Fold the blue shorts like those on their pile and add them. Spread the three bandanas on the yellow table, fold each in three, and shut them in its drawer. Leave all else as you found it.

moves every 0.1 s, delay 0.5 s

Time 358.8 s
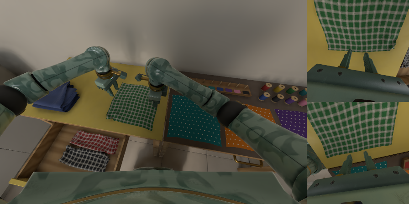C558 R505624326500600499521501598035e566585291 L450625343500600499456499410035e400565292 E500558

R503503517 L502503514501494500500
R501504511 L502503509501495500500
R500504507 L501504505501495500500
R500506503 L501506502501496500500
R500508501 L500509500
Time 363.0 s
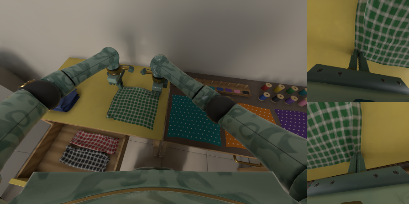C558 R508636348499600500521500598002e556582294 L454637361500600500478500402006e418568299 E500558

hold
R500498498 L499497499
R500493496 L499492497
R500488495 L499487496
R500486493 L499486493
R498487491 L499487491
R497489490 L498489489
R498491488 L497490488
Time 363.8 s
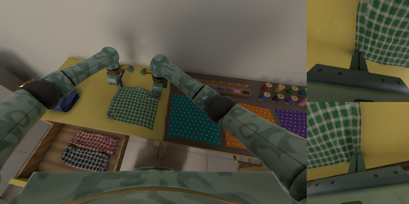C558 R508636347500600500521500598002e556582294 L454636361500600500478500402002e418568299 E500558

R498492487 L497492487
R497494486 L498494486
R497495486 L497496485
R497497485 L496498485
R497499485 L497499485
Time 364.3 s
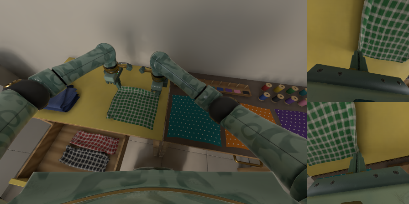C558 R507629343500600500521500598002e559582293 L453629357500600500478500402002e412566298 E500558

R497502486 L497501485
R497504487 L498503486
R498506488 L498506488
R498507489 L498507489
R498509491 L498509491
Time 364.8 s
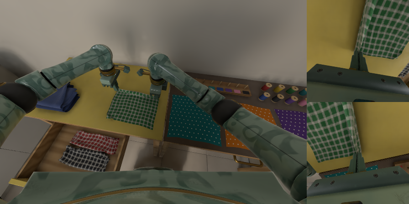C558 R506627336500600500521500598002e562584292 L451627349500600500478500402002e405566294 E500558

R498509493 L498510492
R499511495 L499511495
R500511496 L499511497
R500507498 L500507498
hold
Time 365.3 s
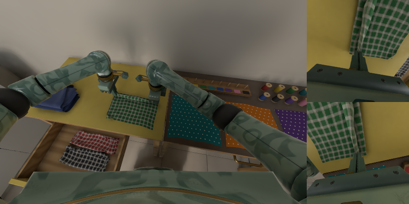C558 R505629330500600500521500598002e563587289 L450629343500600500478500402002e400567291 E500558

hold
hold
R499500497500500500512 L499502497500499500512
R499500494500500500526 L498502494500499500526
R499501493 L498501493
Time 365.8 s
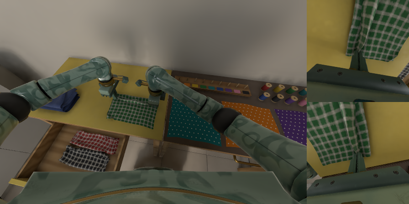C558 R504635328500600500521500598002e563590287 L450634341500600500478500402002e399569289 E500558

R499500492500500500514 L499499493501501500514
R498500492 L499500493
R498500493500500500514 L498500492500500500514
R499500493 L498500492
R499500492 L499500492
R499500493 L499500493
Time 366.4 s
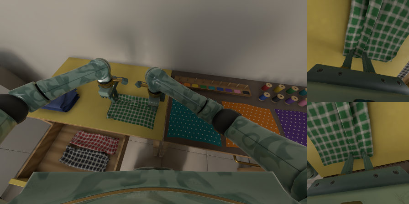C558 R504635326500600500521500598028e563590286 L449635339501600500479500402028e398570288 E500558

R499500494e498504496 L499500494
R499500494 L498500494
R498499494 L499499494
R499499493 L499498493
R499498493 L499498493
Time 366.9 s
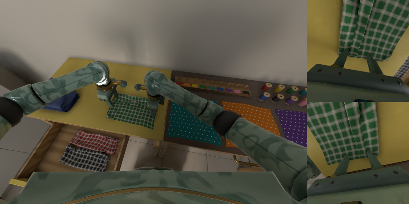C558 R503635323500600500521500598056e564592285 L448635335501600500479500402056e395570286 E500558

R499498493 L498498493
R498498493 L498498493
R498498491 L499498491
R498498490 L499498490
R498498489 L498498490
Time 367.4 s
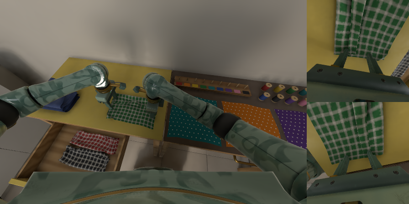C558 R502635319500600500521500598056e564593284 L448635332501600500479500402056e393569284 E500558

R498497489 L497497489
R498493489 L498494489
R498489489 L498490489
R498487490 L498487490
R498488491 L498487490
